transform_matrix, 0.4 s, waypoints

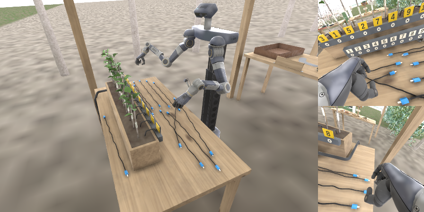R 538 -473 200, 8 32 -95, 97 -24 0, 16, tips 17 25 107, 17 69 108, 6 43 74, -10 40 66, -21 39 60. L 497 342 118, 6 -36 -93, -99 -17 0, 16, tips 17 -25 107, 17 -69 107, 6 -44 74, -10 -40 66, -21 -39 60. Base. Camera 1034 1327 854, -30 -78 -55, -92 39 -5
right matrix: 0.222 0.972 0.082 0.538 0.919 -0.237 0.317 -0.473 0.327 0.005 -0.945 0.200; gripper: 0.016; thumb: 0.017 0.025 0.107; index: 0.017 0.069 0.108; middle: 0.006 0.043 0.074; ring: -0.010 0.040 0.066; little: -0.021 0.039 0.060
left matrix: 0.162 -0.985 0.060 0.497 -0.917 -0.172 -0.360 0.342 0.365 0.004 -0.931 0.118; gripper: 0.016; thumb: 0.017 -0.025 0.107; index: 0.017 -0.069 0.107; middle: 0.006 -0.044 0.074; ring: -0.010 -0.040 0.066; little: -0.021 -0.039 0.060
base: 0.000 0.000 0.000

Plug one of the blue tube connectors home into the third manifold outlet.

right matrix: 0.325 0.939 0.108 0.427 0.898 -0.343 0.277 -0.534 0.297 0.007 -0.955 0.222
left matrix: 0.112 -0.993 0.048 0.526 -0.916 -0.122 -0.381 0.275 0.384 -0.001 -0.923 0.045; thumb: 0.017 -0.025 0.106
